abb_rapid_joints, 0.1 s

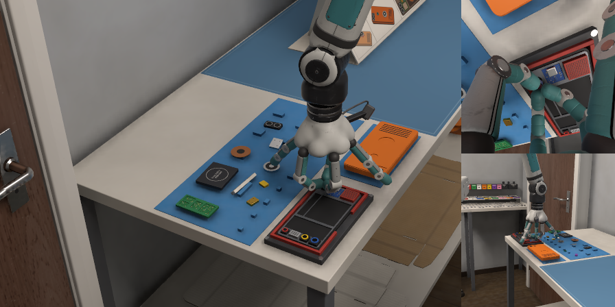R joints -23 47 113 2 21 -91, 483 180 26, -1 1 -100, -38 93 1, 7, tips 0 -10 132, 105 -35 136, 7 9 133, -7 10 133, -107 -35 134. Torso joints 818. Base. Camera -211 1067 874, 60 -57 -57, -72 -69 -6
MoveAbsJ [-22.6,47.2,112.7,1.9,20.6,-91.4], vmax, fine, tool0;
g_MoveTo 6.8;
Set_thumb [0.0,-10.2,132.4];
Set_index [105.3,-34.5,135.7];
Set_middle [7.0,9.3,132.7];
Set_ring [-7.4,9.8,132.8];
Set_little [-106.9,-34.9,134.2];
Set_torso [818.1];
Set_base [0.0,0.0,0.0];

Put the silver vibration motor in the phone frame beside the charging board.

MoveAbsJ [-22.8,48.0,112.5,0.8,19.7,-90.2], vmax, fine, tool0;
g_MoveTo 4.6;
Set_thumb [0.0,-9.8,132.2];
Set_index [109.4,-35.9,131.4];
Set_middle [6.0,8.7,132.4];
Set_ring [-6.3,9.4,131.3];
Set_little [-106.8,-35.0,134.3];
